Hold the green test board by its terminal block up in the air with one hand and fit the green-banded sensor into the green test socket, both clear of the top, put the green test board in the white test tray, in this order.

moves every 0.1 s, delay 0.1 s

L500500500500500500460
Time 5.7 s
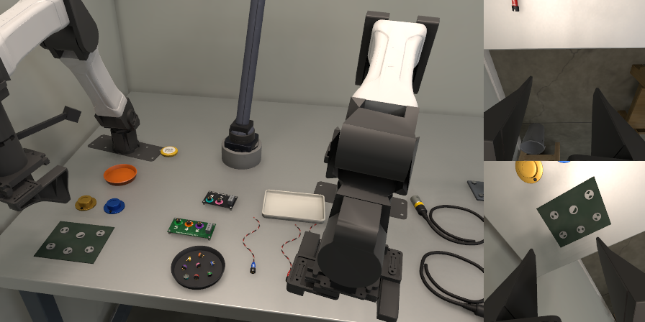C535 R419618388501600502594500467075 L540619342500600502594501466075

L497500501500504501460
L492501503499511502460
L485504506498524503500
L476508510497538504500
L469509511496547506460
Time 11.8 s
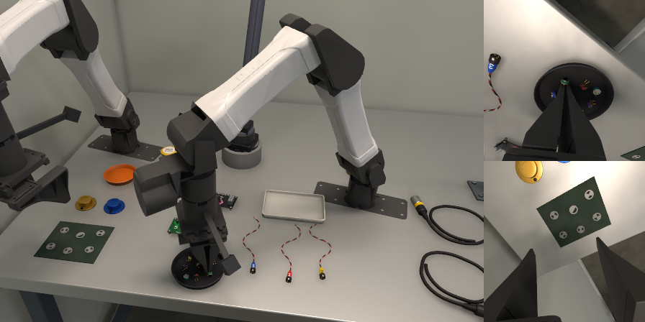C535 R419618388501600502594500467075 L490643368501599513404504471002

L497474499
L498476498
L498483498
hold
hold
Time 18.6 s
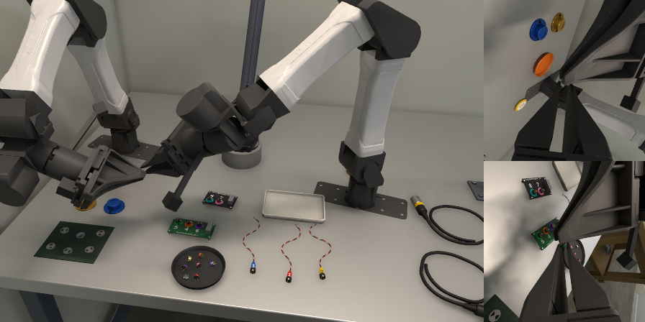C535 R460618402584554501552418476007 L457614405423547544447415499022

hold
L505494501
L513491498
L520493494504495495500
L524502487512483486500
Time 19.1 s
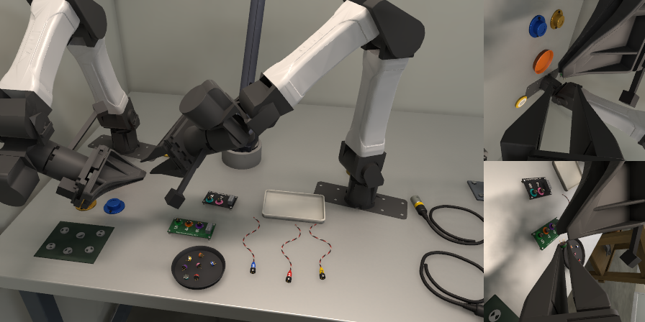C535 R460618402584554501552418476007 L460612404423547544448415499027

R500496497496499501500 L523515486519473477500
R498492492490497505500 L520526489523469472500
R495486482480495511500 L518527492523467473500
R491477470469493516500 L517523496522465475500
R488466462462493520500 L519520498520463476500
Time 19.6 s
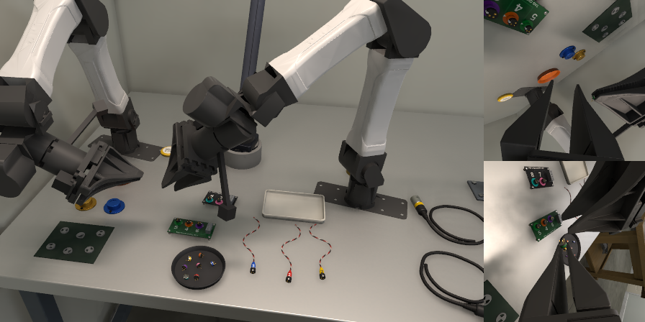C535 R459615398579561496560421490007 L470622399429565528433449446027

R487458461461494521500 L518518498518462477500
R488455465463496520500 L519517499517460479500
R490457471469498516500 L520515500516459481500
R492463478476499512500 L520512501514457483500
R495472486484499508500 L517509502512457485500
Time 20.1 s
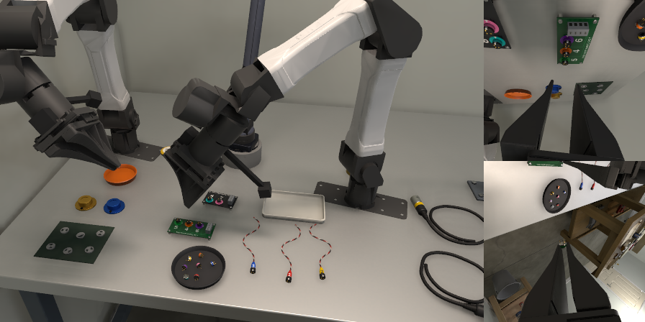C535 R453598382560571463580449532007 L480630398444582506475490404027

R497481492490499505500 L514506502510456487500
R499487495 L512505501508454488500
L510503501505454491500
R500493499 L508502500503453493500
L507501498500453495500
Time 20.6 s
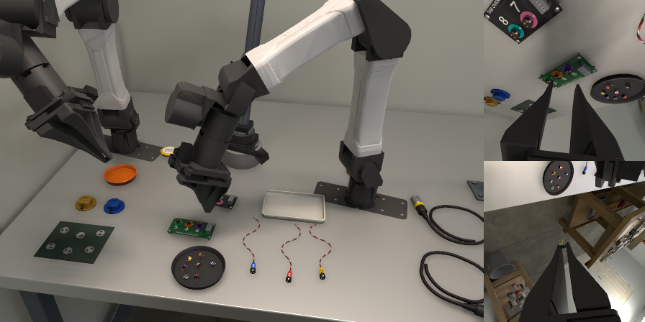C535 R452593379556570457582457537007 L487633399464592483548503413027

L504500494497453497500
L502498493495457500500
L500497493495464501500
L499497494495473502500
L499498495496483501500
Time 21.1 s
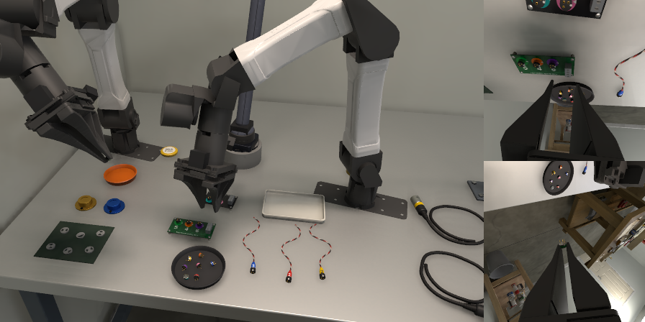C535 R452593379556570457582457537007 L489632396486591461594499465027

L500499497497491501500
hold
hold
hold
L501505500501499499500
L503510499503498498500
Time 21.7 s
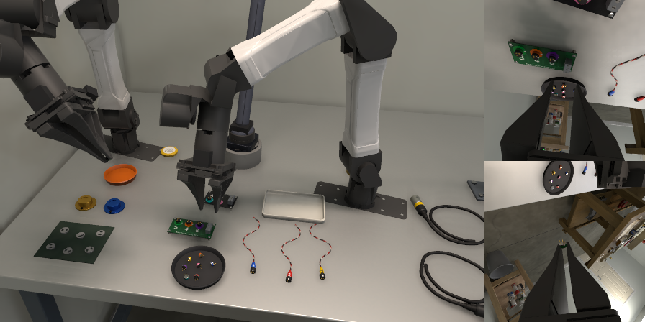C535 R452593379556570457582457537007 L489632395490590457597500477027

L503518498504498498500
L503523496504498498500
L503523496503498497500
L502519497502499498500
L502514498
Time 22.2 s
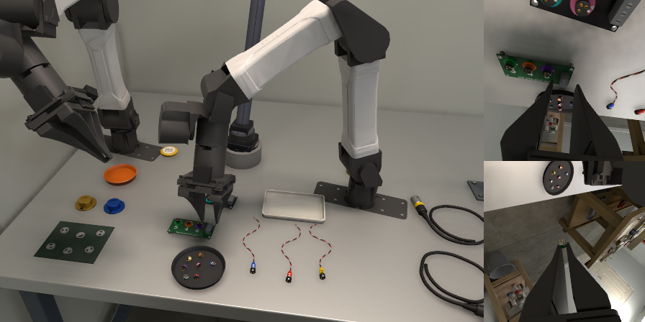C535 R452593379556570457582457537007 L489639394493592461598499479027

L502511499
hold
hold
L502505500
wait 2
L499503497501499500500
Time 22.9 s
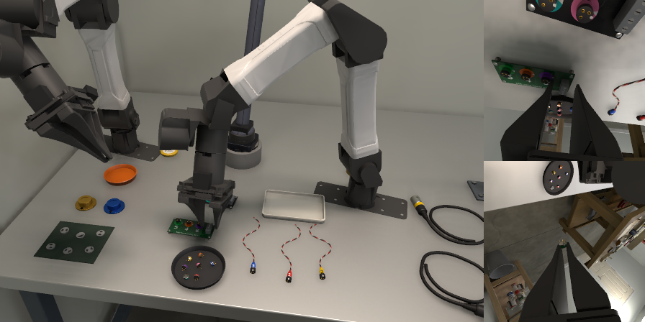C535 R452593379556570457582457537007 L489641393492592461598499479027

L496502495
L496501496
hold
hold
L497500499501500501500
hold
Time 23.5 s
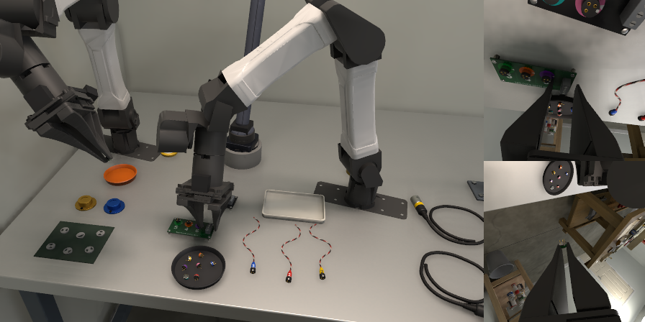C535 R452593379556570457582457537007 L489642392493592461598499480027

hold
L498500499500500501473
hold
hold
hold
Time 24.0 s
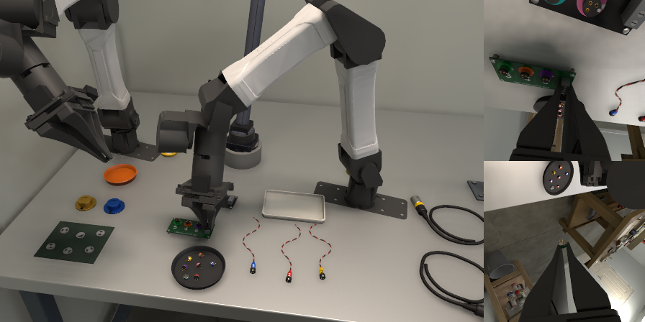C535 R452593379556570457582457537007 L488642392493592461598500480008

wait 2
R496500496495502502500 L498490499
R495504492491503504500 L499479498501501501500
R511507491485500506500 L503465491508503503500
R530506492482496507500 L508456483516506505500
R548503501483490505500 L512454473522508510500
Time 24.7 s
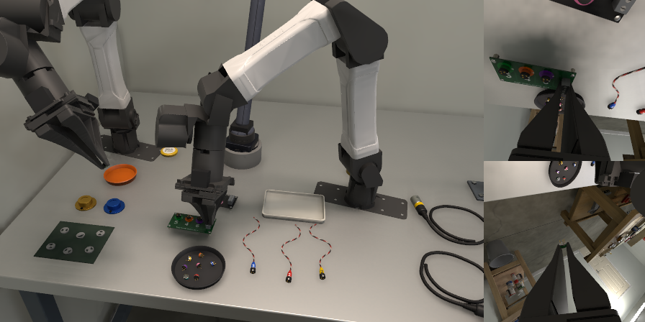C535 R452595376552568449585465540007 L489637391493594466598500479008

R555501511487487503500 L515460471523511515500
R557501519490486501500 L516467473519511517500
R556503521491486500500 L514471477513509516500
R548512514494489500500 L510476481508506514500
R536522505498494500500 L506481487504504510500
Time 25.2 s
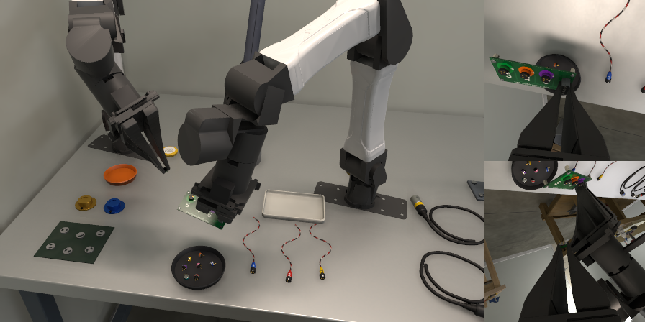C535 R478597381561559447575480563007 L496621379472596501591527468008

R524522499 L503487493501502506500
R514518497
R507512497
R503509499501500501500
hold
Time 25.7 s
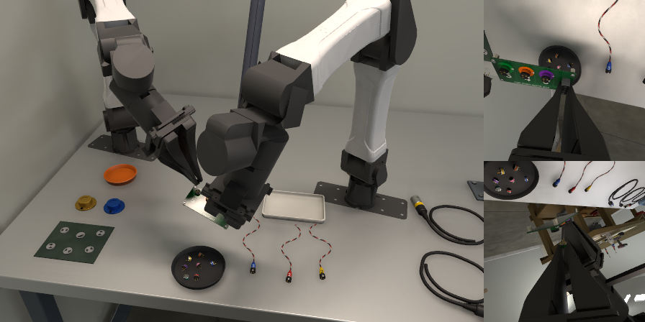C535 R489603381564558449571481567007 L498618376465593506588535467008

hold
R500502500499500499500
R500500499496500497500
R500500498494500496500
R501499497493500496500
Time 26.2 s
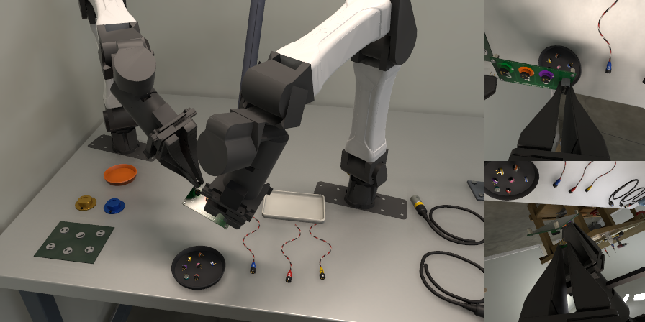C535 R489604381564556448571482568007 L498618376465593506588535467008

R501497497494500496500
hold
hold
R500497500
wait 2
R498499500498498500500 L499495500
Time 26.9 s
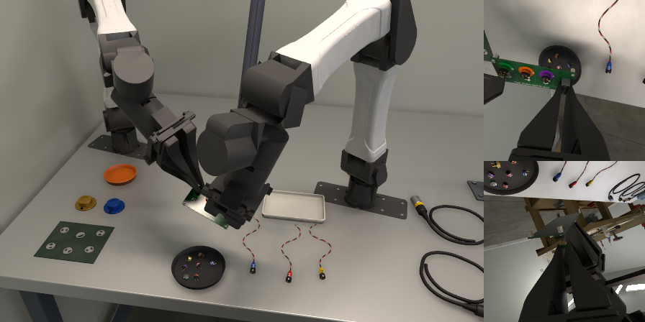C535 R489604380566551444571484569007 L498618376465593506588535467008

R497500500497498502500 L499496501500500502500
R498500500498498502500
L499497501
hold
R499499500
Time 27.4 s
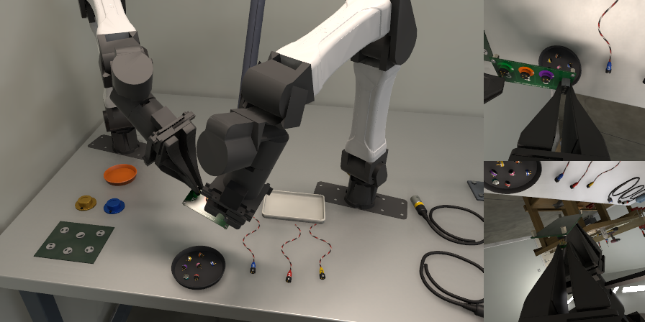C535 R489605380566551445570486571007 L498618376465593506588535467008

hold
hold
L499496501500499502500
L499495501501498502500
hold
L499496501501498502500
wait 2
R495516510507500503500 L495491497499498505500
R491532520514501506500 L492485493497498508500
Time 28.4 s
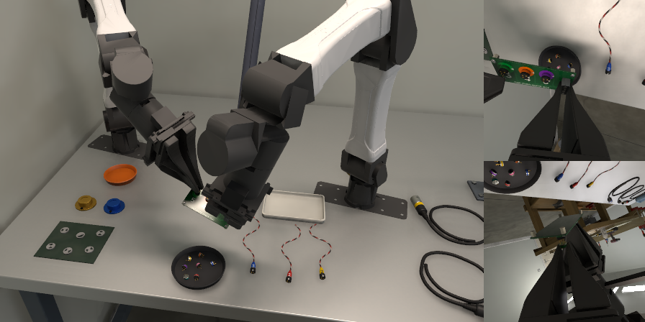C535 R489605380566551445569486571007 L498618376465593506588535469008

R486546529520501509500 L488481489496497510500
R482558536525501512500 L485478485494497512500
R482559537525501512500 L485477484494496512500
R481557535
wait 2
R487542525518501509500 L489482488495498509500
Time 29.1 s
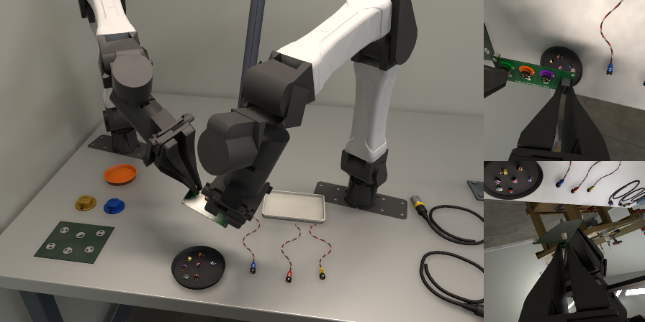C535 R488606381566553446570485570007 L498617376464593506588536469008

R491526514511501505500 L493487493497498506500
R497512505505500502500 L497493496498499503500
R503500497499499499500 L501498500500500501500
R503497496498499499500 L501499500
hold
R503498497 L501499501
hold
R503497497499500499509
R503497497
hold
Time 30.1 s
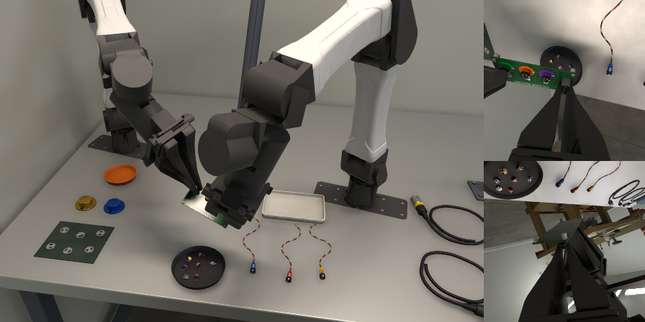C535 R488606381566553446570485570012 L498618376464593506588536469008

hold
R502496497
R497489500498499499500
R488481503498500499500
R468479501501506502500
R450483496504513504500 L502498502500501500500
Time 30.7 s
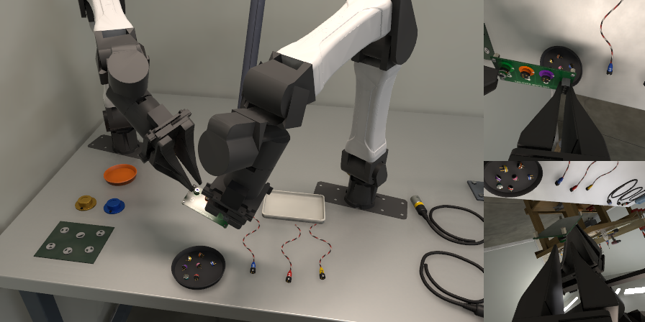C535 R485604381565553446570485569016 L498618376464593506588536469008

R448495492506515506500 L505499506499507501500
R456507492508514506500 L509500512498515501500
R469509494506511504500 L516503521495528502500
R479506494504508503500 L521505528493541502500
R488503496 L523507531493548503500
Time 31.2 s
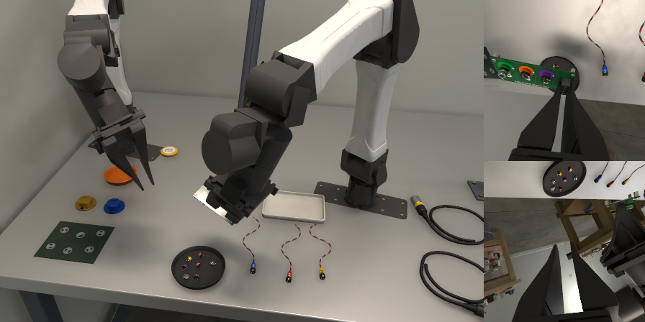C535 R465604379549563440584485552016 L503619381465593511576535445008

R494502498 L521507528493549504500
L521508525494548505500
L522509524495549506500
L520509521496548507500
L518509521496549508500
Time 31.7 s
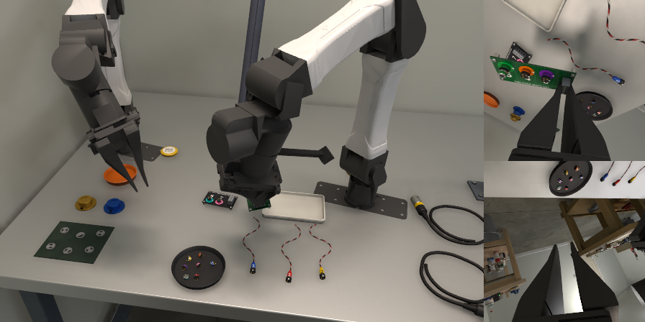C535 R464605378547564439585485550016 L513624392474593525508528404008

L515508521497548509500
L514508522498548510500
L512509521499547511500
L510509522500547511500
L509510523501547512500
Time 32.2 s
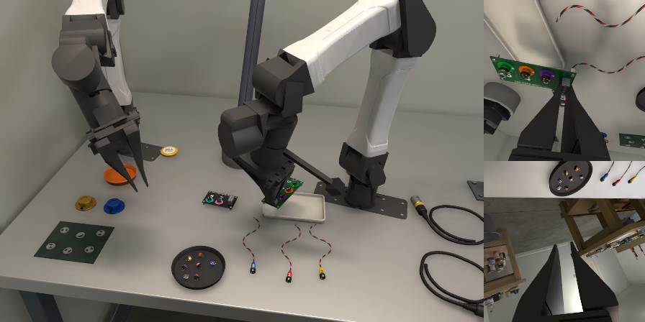C535 R464605378547564439585485550016 L519628401486592537432518429008

L509510525502546513500
L509508523503540512500
L507505520503533509500
L505502515503523507500
L503501511502514504500
